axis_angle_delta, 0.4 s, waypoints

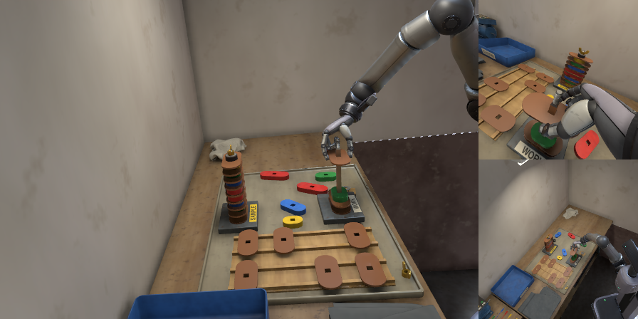R 372 -428 181, 36 41 -84, 74 -68 -1, 32, tips 13 9 105, 13 70 105, 5 38 54, -8 35 48. Base. Camera 1226 199 622, -58 -72 -38, -74 66 -11

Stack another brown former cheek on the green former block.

position: 0.0 -0.1 -9.3; rotation: -0.38 0.59 -0.71 0.1; gripper: 1.7; thumb: -0.1 0.7 -0.1; index: 0.0 -0.7 0.0; middle: 0.0 0.0 0.0; ring: 0.0 0.0 0.0
base: 0.0 0.0 0.0
